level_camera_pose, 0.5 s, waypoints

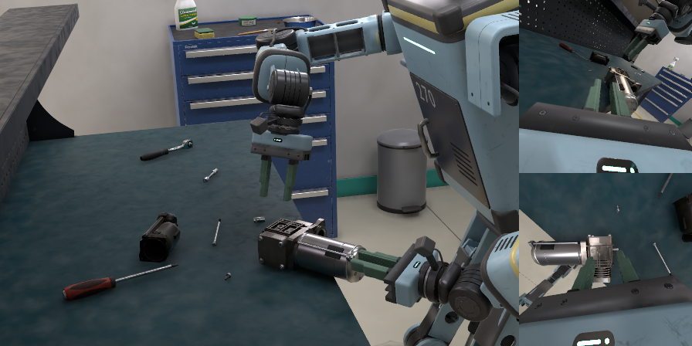R 4 550 1388, -17 96 -23, -91 -7 41, 40. L 148 606 1184, -80 -1 59, 59 -18 79, 18. Base. Camera 697, -2 34 94, 100 5 0
R501637597483596477409493541040 L537652546420499559559482579018 B500500500

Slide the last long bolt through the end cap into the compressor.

R473649617497600495401497511040 L520639526419501558558500581018
